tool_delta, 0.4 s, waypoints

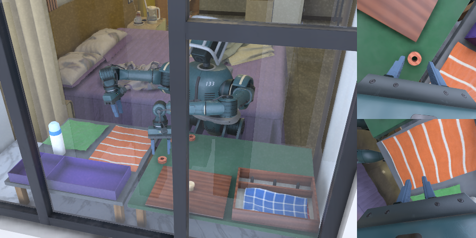R -310 904 1602, 18 98 -5, -39 3 -92, 29. L -94 997 1399, 0 98 -19, -100 -1 -2, 60. Base. Camera 1053, -1 51 86, 100 1 0

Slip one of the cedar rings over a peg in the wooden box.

R500500500 L493496540501501500500
